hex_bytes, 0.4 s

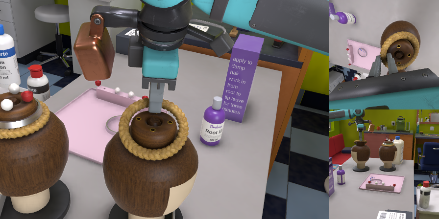R 8 279 462, -1 97 23, 2 23 -97, 18. Camera 549, 5 54 84, 100 -8 0

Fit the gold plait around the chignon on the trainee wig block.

809808801800800800B27
